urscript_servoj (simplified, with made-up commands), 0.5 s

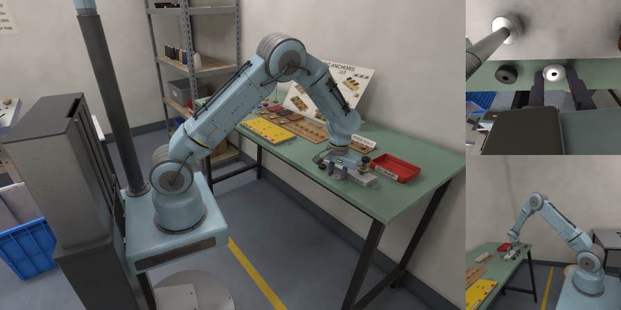R joints 11 42 9 97 -22 49 -33, 596 -48 863, -1 -1 -100, 39 -92 1, 32. Torso joints 483. Base. Camera 24 -607 1386, 29 81 -52, 93 -36 -3
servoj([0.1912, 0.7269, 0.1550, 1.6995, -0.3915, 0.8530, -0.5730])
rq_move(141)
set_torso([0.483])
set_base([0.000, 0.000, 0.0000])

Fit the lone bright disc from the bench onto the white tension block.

servoj([0.1778, 0.6400, 0.1499, 1.6373, -0.4030, 1.0261, -0.5873])
rq_move(168)
